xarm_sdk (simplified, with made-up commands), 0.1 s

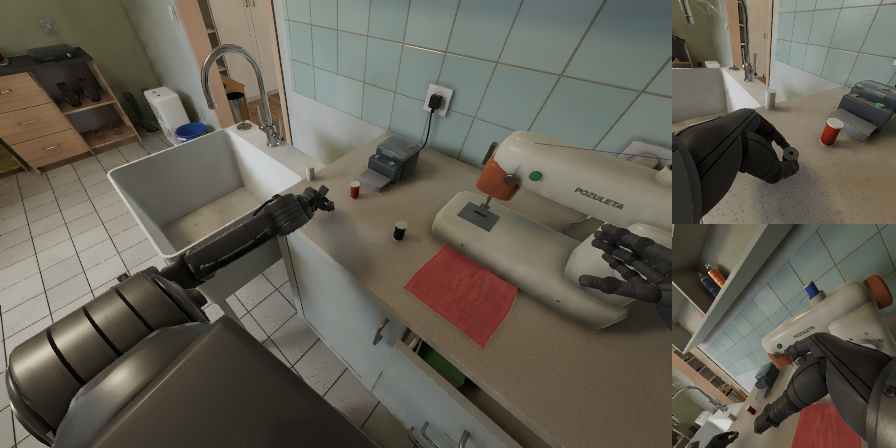R 443 -110 254, 17 97 -15, 98 -17 3, 81, tips 13 -10 103, 18 89 104, 3 90 105, -11 90 102, -24 88 86. L 510 351 38, 65 -34 -68, -46 -89 0, 7, tips 13 -25 104, 13 -53 105, 5 -37 54, -8 -34 48, -18 -34 44. Camera 116 47 499, 55 39 -74, 58 -81 0
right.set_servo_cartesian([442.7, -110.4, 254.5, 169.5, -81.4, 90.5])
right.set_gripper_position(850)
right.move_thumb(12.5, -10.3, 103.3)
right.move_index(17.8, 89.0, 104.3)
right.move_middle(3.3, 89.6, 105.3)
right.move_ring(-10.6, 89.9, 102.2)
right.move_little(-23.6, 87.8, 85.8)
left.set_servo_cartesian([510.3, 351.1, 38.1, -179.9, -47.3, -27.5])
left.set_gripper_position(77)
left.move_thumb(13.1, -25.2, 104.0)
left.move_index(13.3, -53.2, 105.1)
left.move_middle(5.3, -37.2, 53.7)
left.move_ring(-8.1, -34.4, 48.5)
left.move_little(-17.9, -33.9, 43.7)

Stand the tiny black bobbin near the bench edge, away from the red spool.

right.set_servo_cartesian([443.2, -110.6, 254.3, 169.4, -81.4, 90.6])
left.set_servo_cartesian([497.3, 362.3, 20.4, -179.9, -47.3, -27.1])
left.set_gripper_position(0)
left.move_thumb(14.1, -34.2, 102.0)
left.move_index(14.3, -43.2, 102.1)
left.move_middle(5.3, -38.2, 52.3)
left.move_ring(-8.1, -34.6, 48.2)
left.move_little(-17.7, -34.1, 43.3)
